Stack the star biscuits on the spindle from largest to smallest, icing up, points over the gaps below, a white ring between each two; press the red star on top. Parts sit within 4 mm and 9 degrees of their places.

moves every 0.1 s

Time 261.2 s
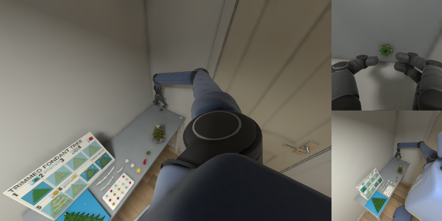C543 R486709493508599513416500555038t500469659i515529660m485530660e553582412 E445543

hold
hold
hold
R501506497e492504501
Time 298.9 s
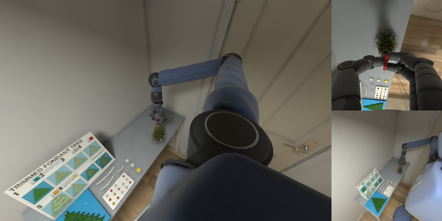C543 R483671400499600500587501452002t500485656i515510659m485508659e587559404 E445543

hold
R502500499
R502495499
R502493498
R501491498
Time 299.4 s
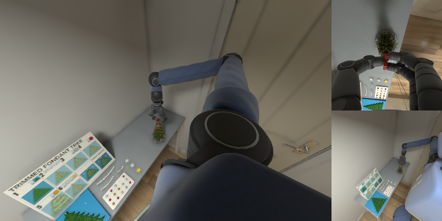C543 R484670400499600500587501451003t500484658i515511660m485508660e588559404 E445543

Rt500508496i500493496
hold
R500495498501500500500t500510494i500492496m500492496
hold
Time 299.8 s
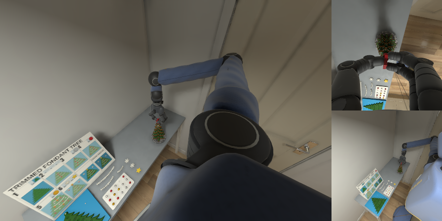C543 R484669399499600500587501451003t500484659i515510660m485508660e588558403 E445543

R500495498
Rt500508495i500494497m500494497
Rt500503498i500498499m500498499
Rt500499500i500501500m500501500
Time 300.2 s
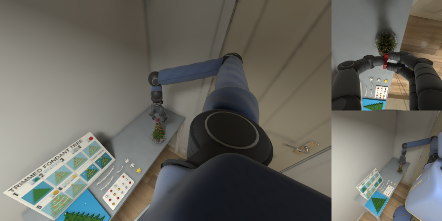C543 R484669399499600501587501451004t500483660i515511661m485508661e588558403 E445543

Rt500498499i500502499m500502499
Rt500497499i500504499m500503499
Rt500496499i500504499m500504499
Rt500489499i500512500m500515500
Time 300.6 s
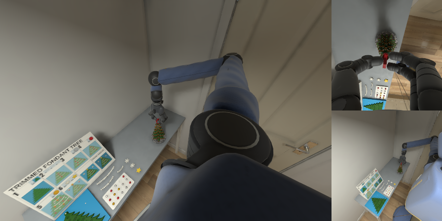C543 R484668400499600501587501451010t500480659i515514660m485511660e588558404 E445543

Rt500488500i500514500m500517500
Rt500493500
Ri500506500m500507500
Rt500501500m500502500
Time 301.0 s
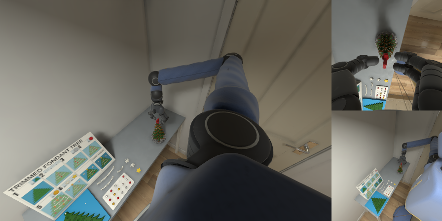C543 R484668400499600501587501451035t500470659i515527660m485527660e588558403 E445543

hold
R500497498
R500491499
R500484499
R501476498
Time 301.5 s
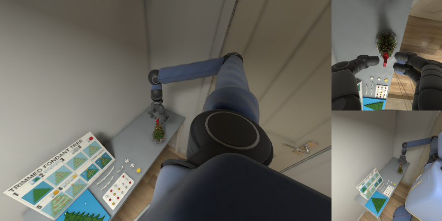C543 R484666400499600501587501451034t500471659i515527660m485527660e588558403 E445543

R503472498
R504479498
R506491498
R506498498
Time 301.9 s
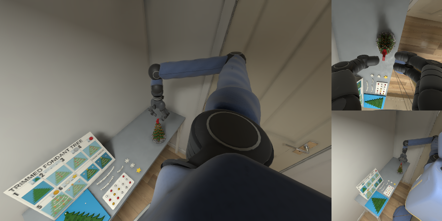C543 R485657400499600501587501451034t500471659i515527660m485527660e591557402 E445543

R506498498
R506497498
R506497498
R506497498
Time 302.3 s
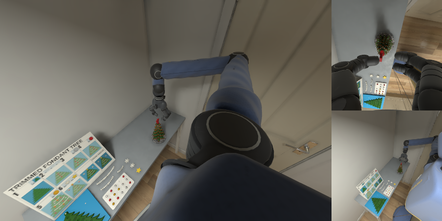C543 R488657399499600501587501451034t500471659i515527660m485527660e593557401 E445543

R506497498
R505498498e508498496
R504498498e507498496
R504498498e507499496
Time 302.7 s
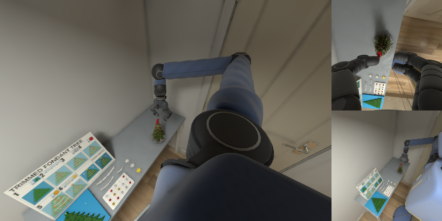C543 R490657399499600501587501451034t500471659i515527660m485527660e595557399 E445543

R503498498e506501496
R502498498e505501497
Re504501498
Re503500498
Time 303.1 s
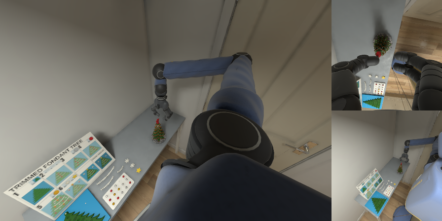C543 R491656399499600501587501451034t500471659i515527660m485527660e596556399 E445543

Re503500498
Re503500498
Re503500498
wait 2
R500499499
R500498501
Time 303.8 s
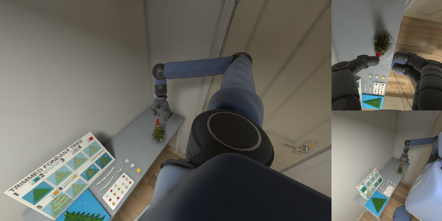C543 R491657399499600501587501451034t500471659i515527660m485527660e596557399 E445543

R500498501
R500498501
R500499501
R500499502
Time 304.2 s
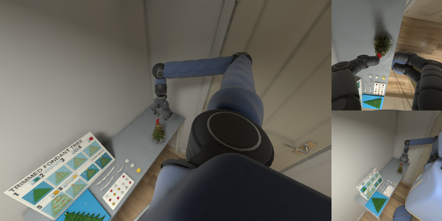C543 R491657401499600501587501451034t500471659i515527660m485527660e596557399 E445543

R501498502e503499498
R501498501e504499498
R500498500e503499498
R500499500e502500499
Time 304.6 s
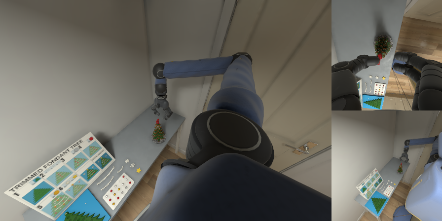C543 R491657402499600501587501451034t500471659i515527660m485527660e596557399 E445543

R499498501e502500499
R499498501e502500499
R500498501e502500499
R500499501e502500498
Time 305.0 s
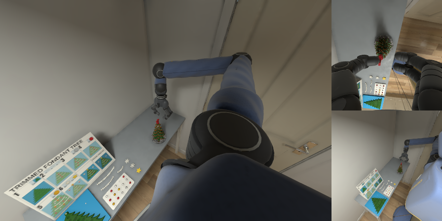C543 R491657403499600501587501451034t500471659i515527660m485527660e596557399 E445543

R500499503e502501499
R498499518e499500500
R495500537
R494501548
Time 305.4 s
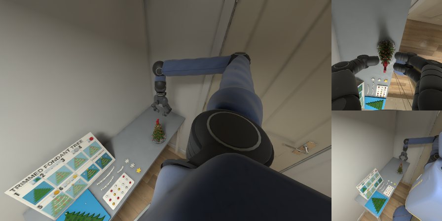C543 R489658414499600500587501451034t500471659i515527660m485527660e595557400 E445543

R494501550
R494500550
R494500547
R496500536
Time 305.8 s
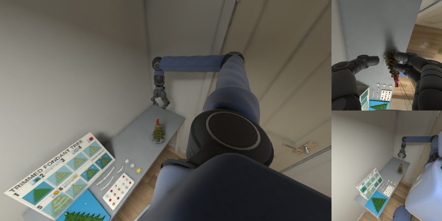C543 R487659433499600499587500451034t500471659i515527660m485527660e589557403 E445543

R498499524
R499498511
Re499493500
hold
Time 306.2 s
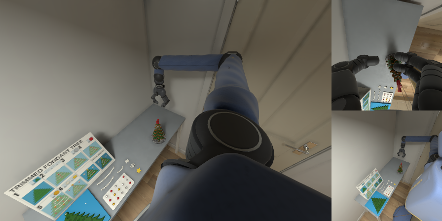C543 R487659440499600500587501451034t500471659i515527660m485527660e587556404 E445543

hold
hold
hold
hold
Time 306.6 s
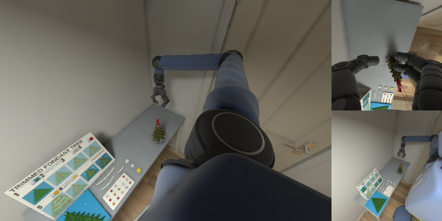C543 R487659440499600501587501451034t500471659i515527660m485527660e587555404 E445543

hold
hold
hold
hold
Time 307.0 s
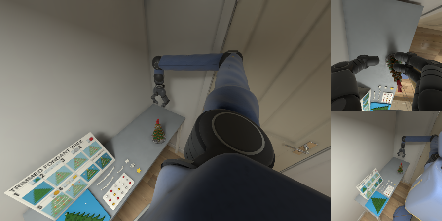C543 R487659440499600501587501451034t500471659i515527660m485527660e587555404 E445543

hold
hold
hold
hold
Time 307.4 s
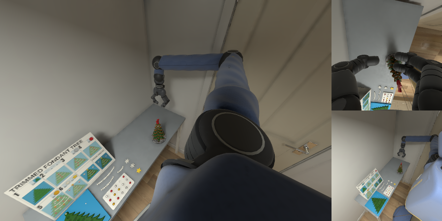C543 R487659440499600501587501451034t500471659i515527660m485527660e587555404 E445543

done
